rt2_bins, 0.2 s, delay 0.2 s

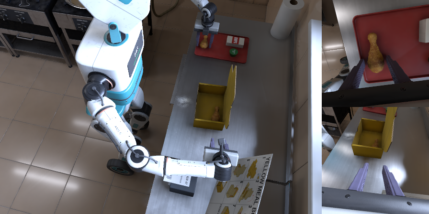R 568 -227 999, -6 71 -70, 100 9 0, 41. L 399 423 873, -1 0 -100, 100 2 -1, 62. Base. Camera 474 -759 2185, -14 47 -87, 97 25 -2

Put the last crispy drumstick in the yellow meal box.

0 128 128 128 128 128 128 174 129 128 128 128 129 128 139 128 128 128
